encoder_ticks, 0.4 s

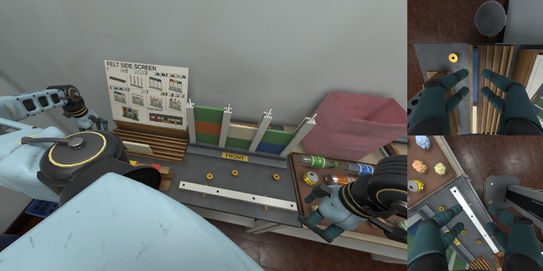R joints 92 48 -91 130 -90 89 82, 346 -124 238, 0 0 -100, -100 0 0, 42, tips 18 -29 131, 19 29 131, -19 29 131, -19 -29 131. L joints 78 124 -108 81 -78 64 -17, 110 699 128, 0 0 -100, 87 50 0, 23, tips 19 20 131, 19 -19 131, -19 -19 131, -19 20 131. Torso joints 750. Base. Head 41 52. Camera 108 50 663, 46 40 -79, 65 -76 0
3090,2598,1007,3529,1029,3064,2976,42,18,-29,131,19,29,131,-19,29,131,-19,-29,131,2939,3459,821,2971,1158,2778,1857,23,19,20,131,19,-19,131,-19,-19,131,-19,20,131,750,0,0,2048,2509,2643

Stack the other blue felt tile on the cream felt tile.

3090,2597,1007,3529,1029,3064,2977,42,18,-29,131,19,29,131,-19,29,131,-19,-30,131,2943,3451,805,2967,1159,2764,1859,23,19,20,131,19,-19,131,-19,-19,131,-19,20,130,750,0,0,2048,2509,2643
